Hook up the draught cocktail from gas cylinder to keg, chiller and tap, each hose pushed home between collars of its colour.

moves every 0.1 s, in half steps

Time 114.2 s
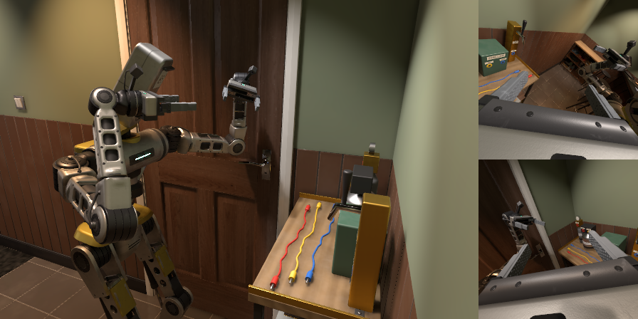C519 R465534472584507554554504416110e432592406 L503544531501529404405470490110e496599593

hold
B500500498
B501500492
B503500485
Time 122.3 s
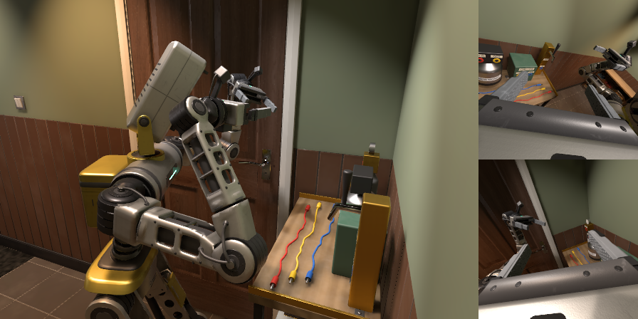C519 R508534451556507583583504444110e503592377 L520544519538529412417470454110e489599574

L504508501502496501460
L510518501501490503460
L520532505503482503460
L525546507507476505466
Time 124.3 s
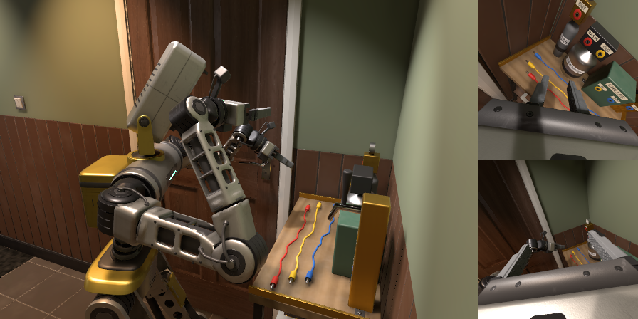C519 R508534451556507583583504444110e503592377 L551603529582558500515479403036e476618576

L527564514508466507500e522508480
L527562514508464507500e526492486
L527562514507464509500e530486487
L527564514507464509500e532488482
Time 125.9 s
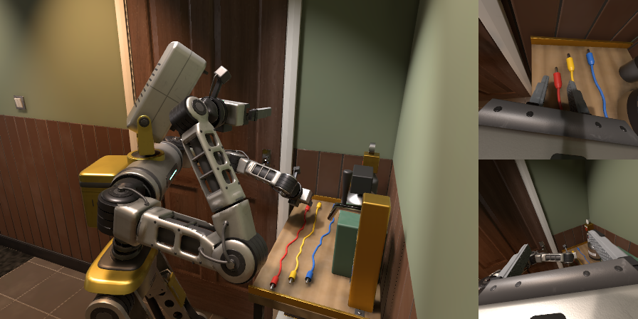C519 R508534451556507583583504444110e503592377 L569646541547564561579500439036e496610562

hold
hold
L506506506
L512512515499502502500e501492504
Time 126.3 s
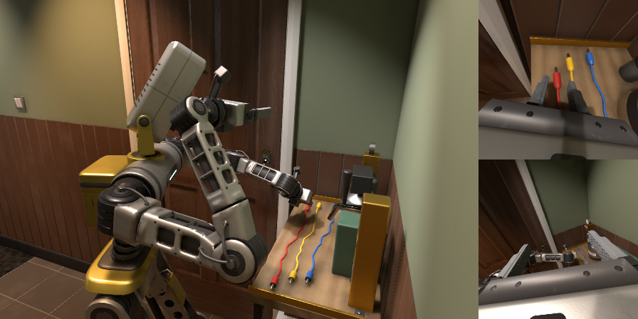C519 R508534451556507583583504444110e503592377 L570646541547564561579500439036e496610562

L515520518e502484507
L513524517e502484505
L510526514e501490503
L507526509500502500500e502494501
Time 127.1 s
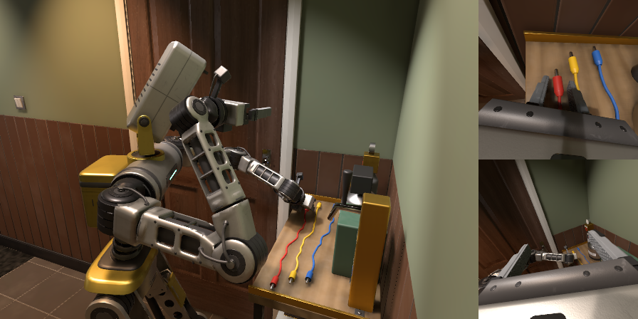C519 R508534451556507583583504444110e503592377 L573654546547565560578500438036e497606563

hold
L501500498500500500464
hold
L500500500
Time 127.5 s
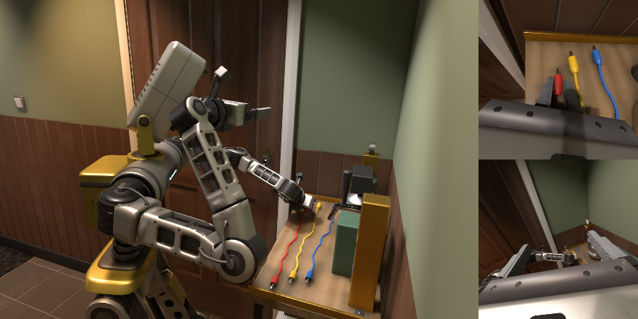C519 R508534451556507583583504444110e503592377 L573654545547565560578500438020e497606563

hold
hold
hold
L501488498e504486501
L506472494e511472498
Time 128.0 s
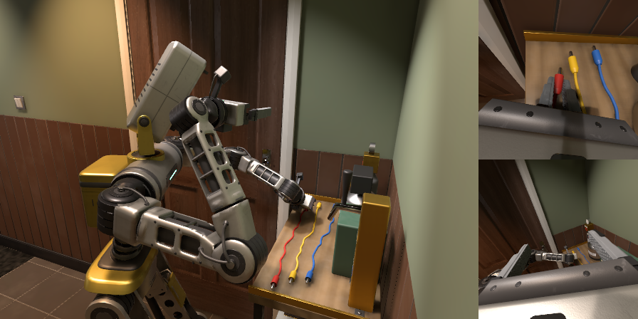C519 R508534451556507583583504444110e503592377 L573654545547565560578500438017e497605563

L525448483500502500500e519468488
L543434475500504500500e526470475
L561424473500508500500
L572420477501510498500
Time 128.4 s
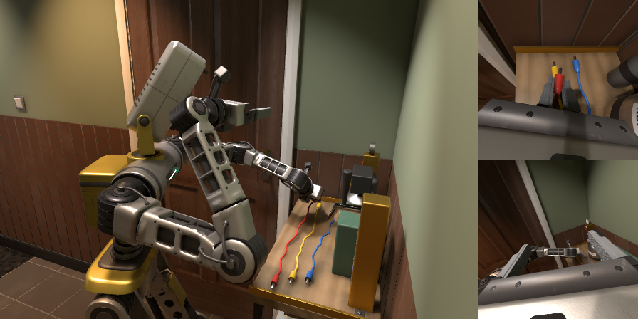C519 R508534451556507583583504444110e503592377 L580642542549565559577500436017e503598558

L578418489501514498500
L578418502501520498500
L576420518501526496500
L575424529503530497500
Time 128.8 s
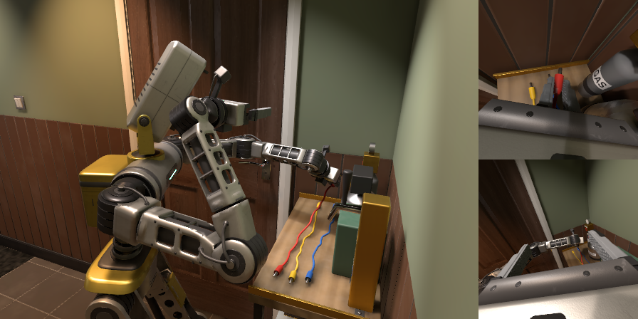C519 R508534451556507583583504444110e503592377 L599622541558564551567500425017e507591552

L572434536505534498500
L565446533505538498500
L553458529507540498500
L541466523506540500500
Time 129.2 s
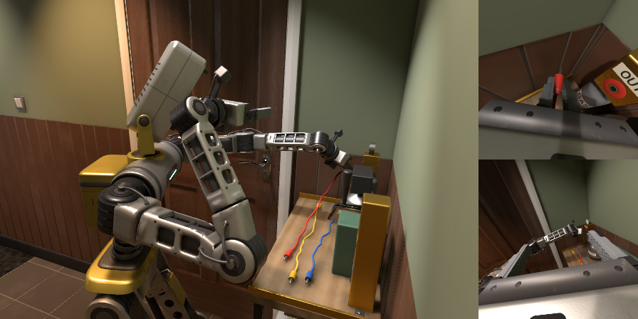C519 R508534451556507583583504444110e503592377 L613610548570561537544503410017e507585553

L525476513508538501500
L509484503508538501500
L492490493508538503500
L476494485507538505500
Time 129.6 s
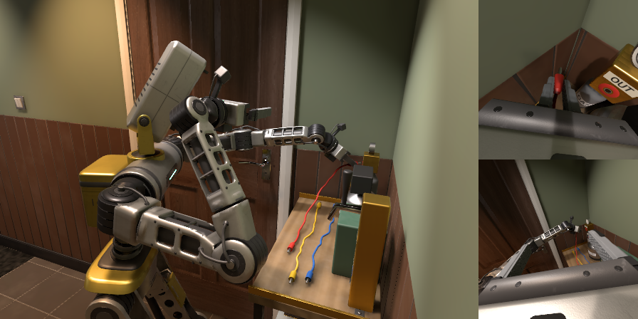C519 R508534451556507583583504444110e503592377 L615606549577560519517509402017e504584558

L464496477507538505500
L457496472508538503500
L456490469506538502500
L461484467505538504500
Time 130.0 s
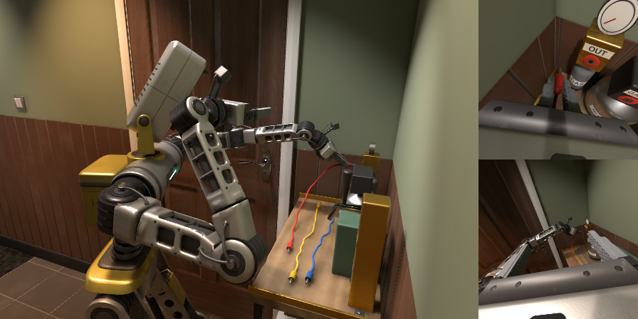C519 R508534451556507583583504444110e503592377 L608605544579561502492514401017e497585568

L471480468505536504500
L483480471506532502500
L499484474504524501500
L510488478501516503500
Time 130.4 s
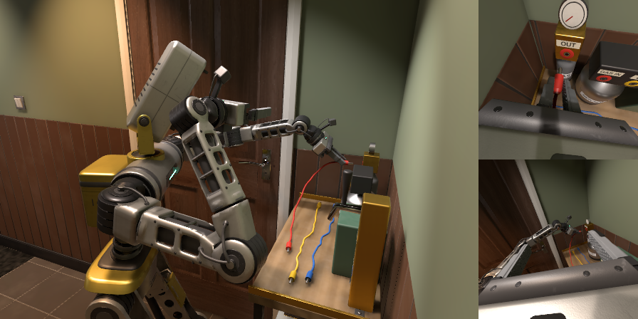C519 R508534451556507583583504444110e503592377 L603600537576563484466517408017e496584569

L512494485
L509498493
hold
hold
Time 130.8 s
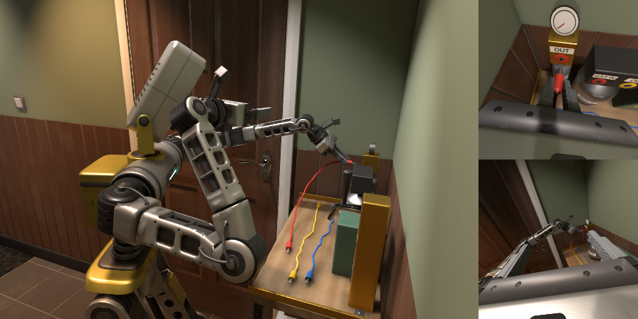C519 R508534451556507583583504444110e503592377 L605600535575564481463517409017e498584567

hold
L511498498
L520498497503500499500
L524498493
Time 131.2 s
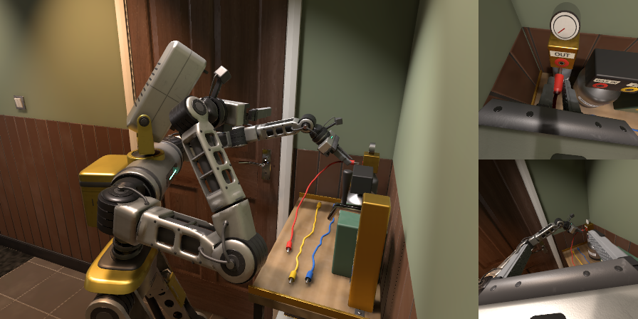C519 R508534451556507583583504444110e503592377 L607599534575564482463518409017e499583565

L522498493
L520498492
L520500490498500499500
L522498491499500497500
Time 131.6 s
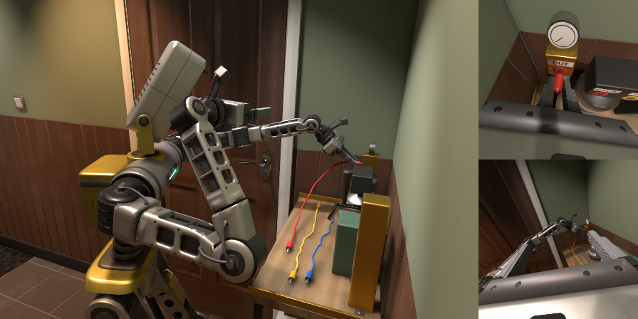C519 R508534451556507583583504444110e503592377 L612599532575564481463517409017e503583560

L524498492499500496500
L529498491500500494500
L529496489503500492500
L532496488510500489500
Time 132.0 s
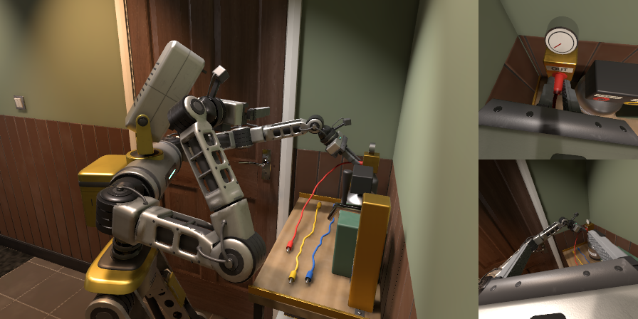C519 R507534451556507583583504444110e503592377 L614599531575564483462520409017e505582556

L529496489516500484500
L532496488521502482500
L532496488523502483500
L525496490515502486500
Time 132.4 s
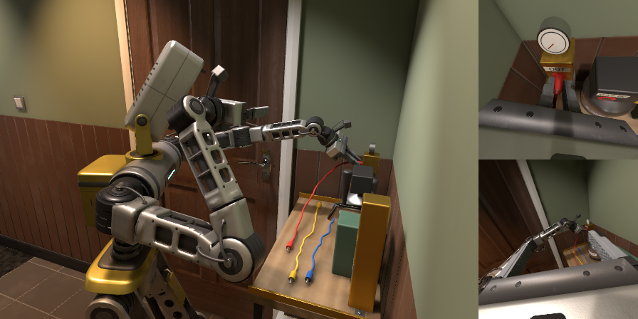C519 R507534451556507583583504444110e503592377 L614599531579561493464536414017e505582557

L515498495508502490500
L505498498502502494500
L497498503501500498500
L495500502501500498500
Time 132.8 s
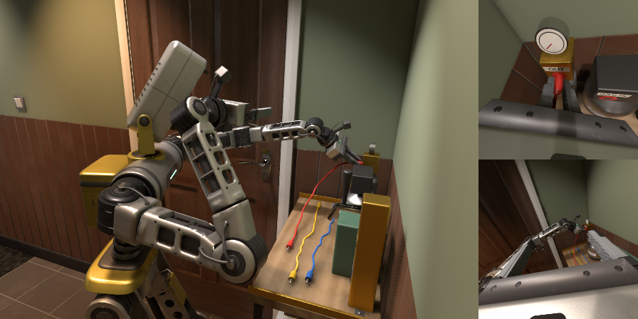C519 R508535450556507583583504444110e503592377 L614599531579560494465538414017e504582559

hold
hold
L494498504
hold
L498498499
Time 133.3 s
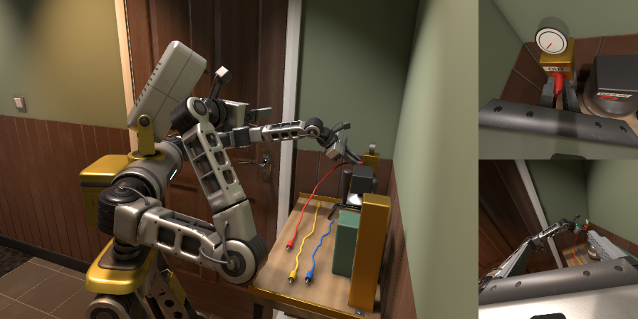C519 R508535450556507583583504444110e503592377 L614599531580560494465538414017e504582559

hold
L497498501
hold
L500498500
hold
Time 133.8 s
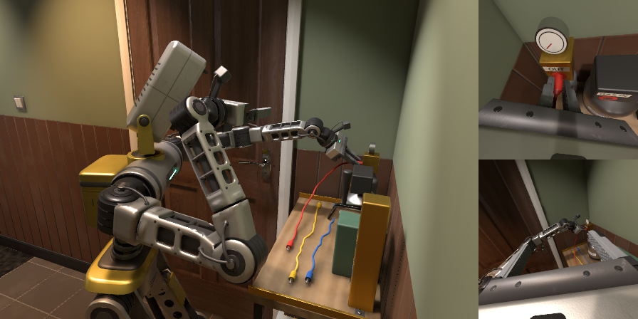C519 R508534451556507583583504444110e503592377 L614599531580560494465538414017e504582559

hold
hold
L500500500500500500512
hold
hold
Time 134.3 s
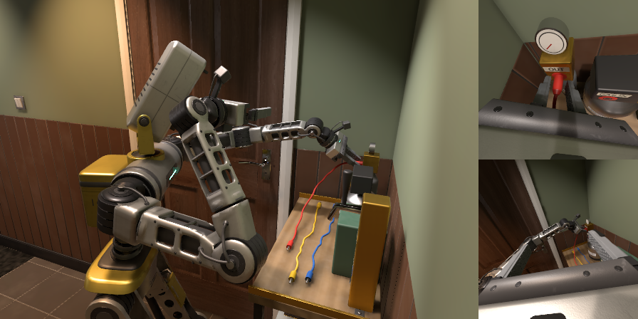C519 R508534451556507583583504444110e503592377 L614599531580560494465538414029e504582558

hold
L498500499500500500512
L491496501
L479490505
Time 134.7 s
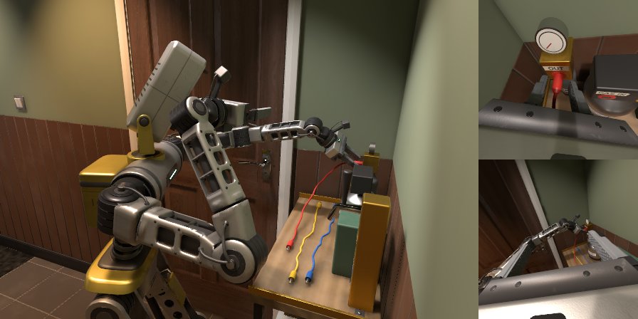C519 R508534451556507583583504444110e503592377 L613599531580560494465538414041e503582559

L459484502499504502500
L438482495497510501500
L426496482493518502500
L423520471490528505500
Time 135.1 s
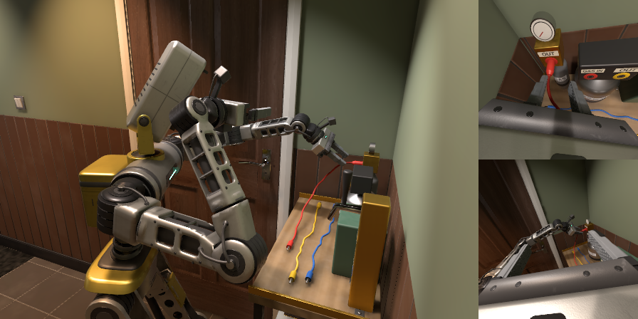C519 R508534451556507583583504444110e503592377 L599597529578560485457535417041e496582569

L425540459489534507500
L428550451489536507500
L430554446489536507500
L432556446488536509500
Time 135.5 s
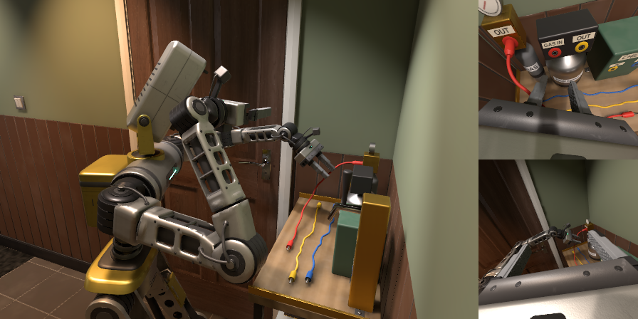C519 R508534451556507583583504444110e503592377 L584607519568562461435526429041e487588577

L432558446490536509500
L433558449490536509500
L435558449490536509500
L435560449490536509500
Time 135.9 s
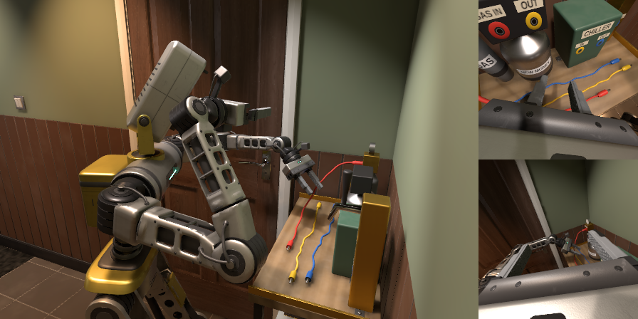C519 R508534451556507583583504444110e503592377 L569620507551562440417517447041e482593580

L433560449492536512500
L433560449492534512500
L433560449492534510500
L433558451494536511500e505522491
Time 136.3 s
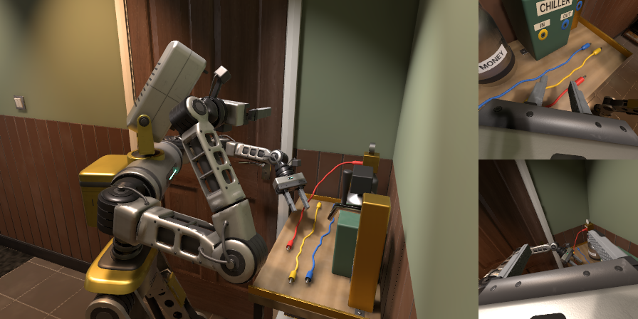C519 R508534451556507583583504444110e503592377 L555633496528561426405507470041e481599580

L438556453494534511500
L449554452495528509500
L465546456497518508500
L483534464499510504500
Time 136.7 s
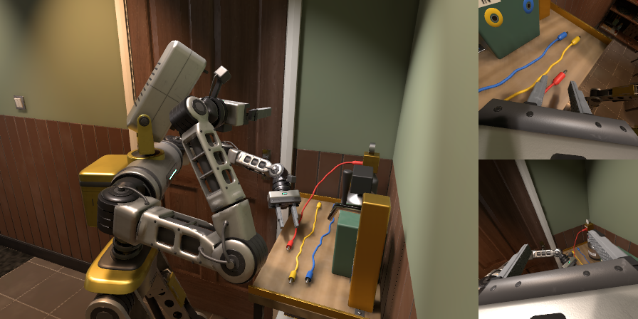C519 R508534451556507583583504444110e503592377 L545643488512560421401501486041e483604577

L494522475
L498512487
L501504496
hold
L500500500
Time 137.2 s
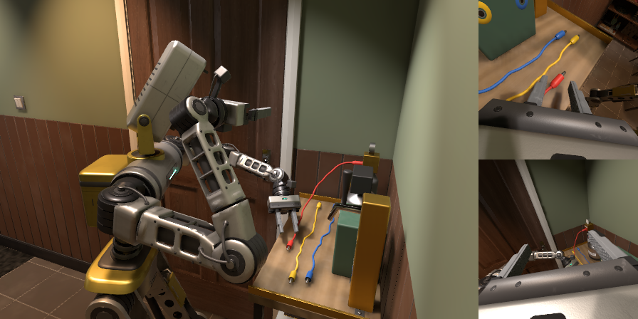C519 R508534451556507583583504444110e503592377 L545646484510560421401501488041e485606575

hold
hold
L502504494
L503508484
L502516475
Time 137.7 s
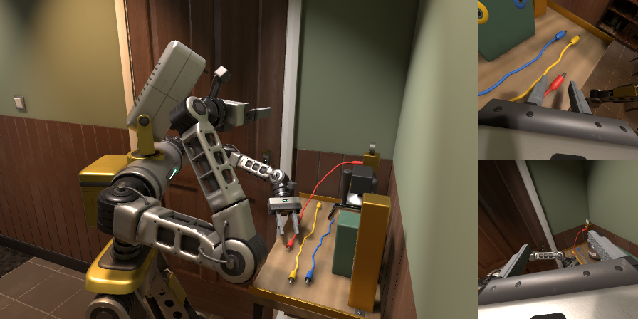C519 R508534451556507583583504444110e503592377 L545647482510560421401501488041e486607574

L502522475499500502500
L502526482
L503526486
L501522492
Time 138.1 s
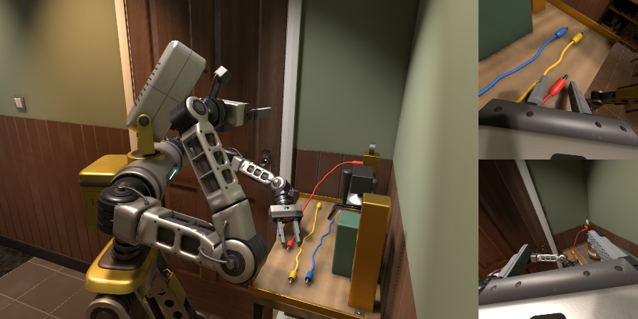C519 R508534451556507583583504444110e503592377 L546652478509560420401500488041e488610571

L499514496
L500508500
hold
hold
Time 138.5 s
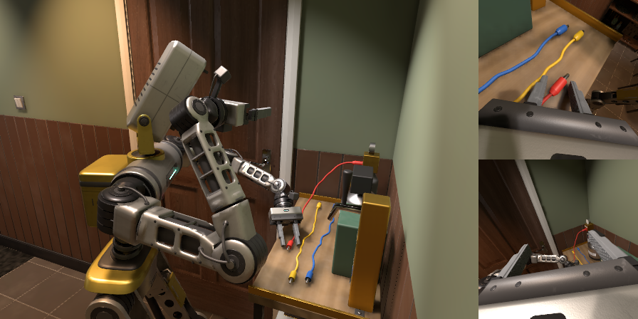C519 R508534451556507583583504444110e503592377 L546654478509560420401500488041e488611570

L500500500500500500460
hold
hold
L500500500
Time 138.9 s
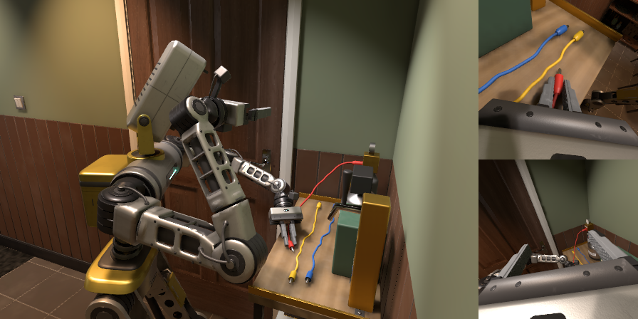C519 R508534451556507583583504444110e503592377 L546654478509560420401500488017e488611570

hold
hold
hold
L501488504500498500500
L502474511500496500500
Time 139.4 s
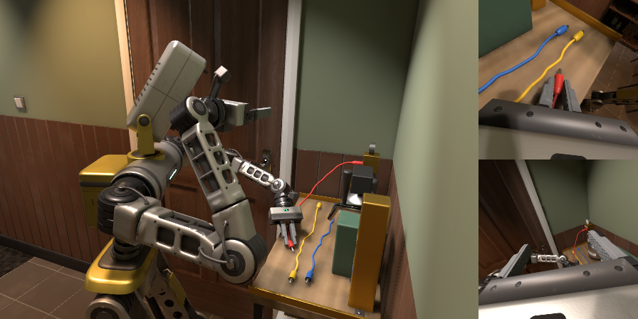C519 R508534451556507583583504444110e503592377 L546654478509560420401500488017e488610570

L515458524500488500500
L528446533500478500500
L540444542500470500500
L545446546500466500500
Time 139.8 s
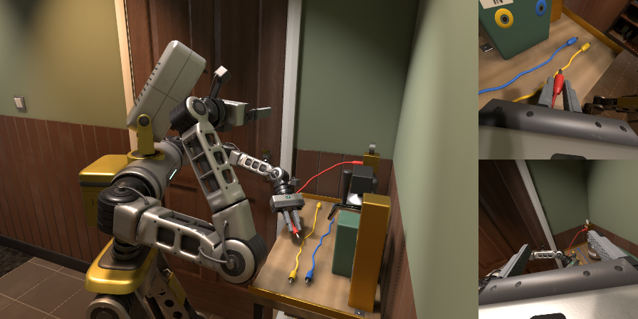C519 R508534451556507583583504444110e503592377 L551643485521560423404500473019e486604575

L547446546500464500500
L549446547500462500500
L547448546500462500500
L547450548500462500500
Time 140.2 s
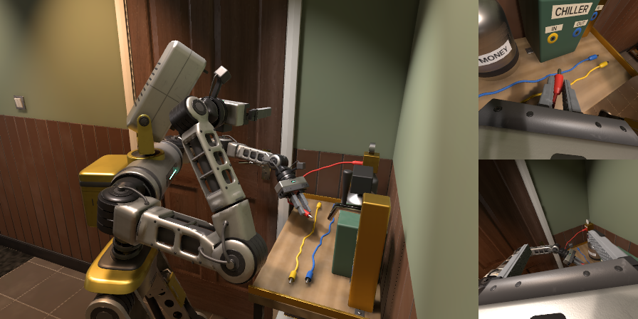C519 R508534451556507583583504444110e503592377 L561631495542560432415500448017e483598579

L547450548500462500500e494466511
L547450548500462500500
L548450549500464500500
L548450549500464500500
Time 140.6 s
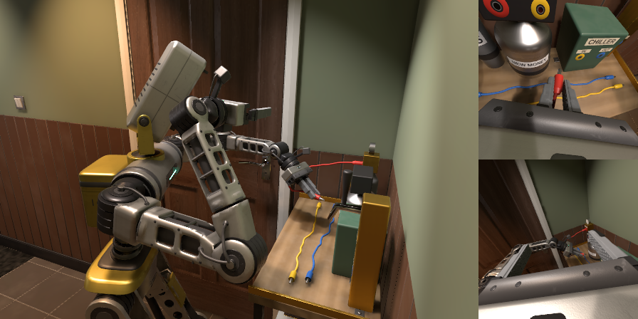C519 R508534451556507583583504444110e503592377 L571620506559560446432500426017e483592580

L548450549500462500500
L547450546500462500500
L547456540500466500500
L546462531501472498500
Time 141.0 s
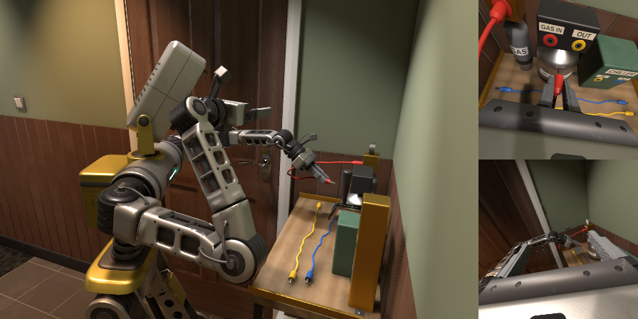C519 R508534451556507583583504444110e503592377 L582610516571560463455499411017e486588578

L543476515500482500500
L537486503500490500500
L525496496
L511498498
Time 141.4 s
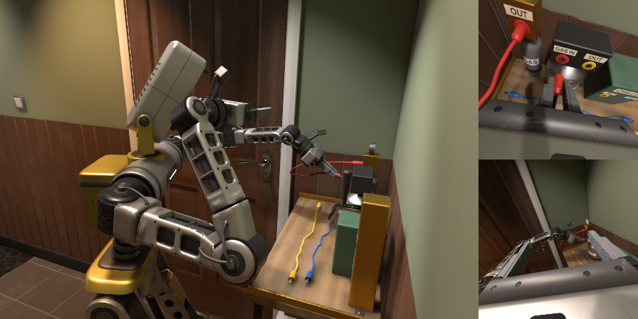C519 R508534451556507583583504444110e503592377 L590606517574560470463500407017e491587574

L504500499
hold
hold
hold
L506500496502502501500
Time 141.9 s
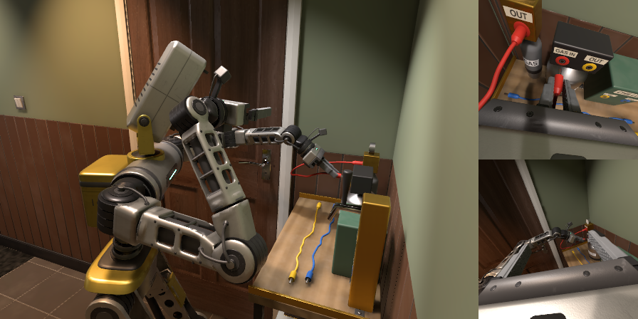C519 R508534451556507583583504444110e503592377 L590606517574560470463500407017e491587574

L516500491
L521500488
L520500490
L522498493
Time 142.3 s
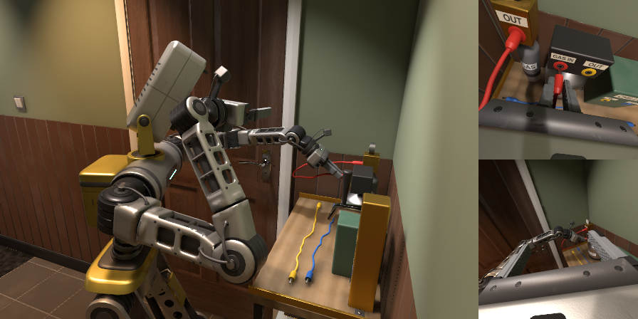C519 R508534451556507583583504444110e503592377 L594606515574560470462500407017e495587570

L522498491499500497500
L522498491
L524502492501500498500
L529502489501500496500
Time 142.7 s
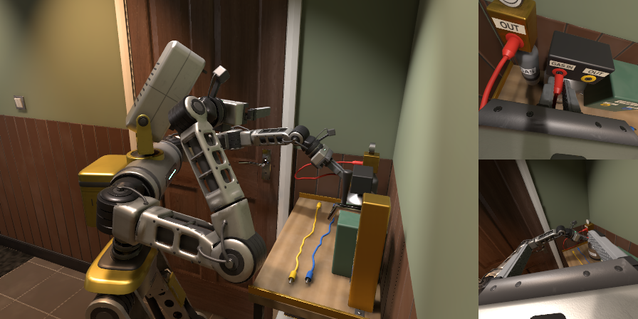C519 R507534451556507583583504444110e503592377 L597606514574560470462500408017e497587568

L532500488505500493500
L534498487510500489500
L535498485515500486500
L534498487521500484500
